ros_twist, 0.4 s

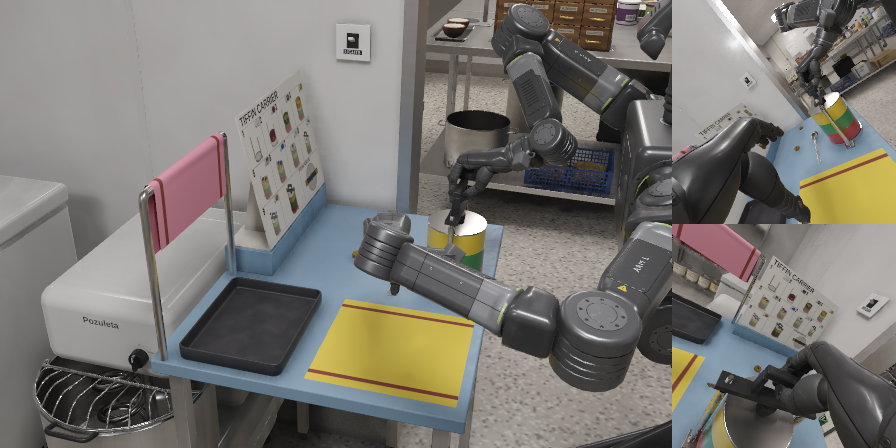R 384 -39 1026, 37 -1 -93, 90 -25 36, 0, tips 16 45 122, 24 54 125, 5 49 124, -10 44 56, -22 42 51. L 449 249 1029, 9 -49 -86, -15 85 -50, 96, tips 15 12 123, 21 -106 124, 4 -106 125, -13 -107 122, -28 -104 102. Base. Camera 234 1314 1642, 26 -85 -45, -96 -29 0

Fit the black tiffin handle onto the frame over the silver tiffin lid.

right_twist: {linear: {x: -0.001, y: 0.000, z: -0.004}, angular: {x: -0.02, y: 0.00, z: 0.00}}
right_gripper: {position: 0.000}
right_thumb: {thumb_x: -0.002, thumb_y: 0.004, thumb_z: 0.000}
right_index: {index_x: 0.000, index_y: 0.000, index_z: 0.000}
right_middle: {middle_x: 0.000, middle_y: 0.000, middle_z: 0.000}
right_ring: {ring_x: 0.000, ring_y: 0.000, ring_z: 0.000}
right_little: {little_x: 0.000, little_y: 0.000, little_z: 0.000}
left_twist: {linear: {x: 0.000, y: 0.000, z: 0.000}, angular: {x: 0.00, y: 0.00, z: 0.00}}
left_gripper: {position: 0.096}
left_thumb: {thumb_x: 0.000, thumb_y: 0.000, thumb_z: 0.000}
left_index: {index_x: 0.000, index_y: 0.000, index_z: 0.000}
left_middle: {middle_x: 0.000, middle_y: 0.000, middle_z: 0.000}
left_ring: {ring_x: 0.000, ring_y: 0.000, ring_z: 0.000}
left_little: {little_x: 0.000, little_y: 0.000, little_z: 0.000}
cmd_vel: {linear: {x: 0.000, y: 0.000}, angular: {z: 0.000}}
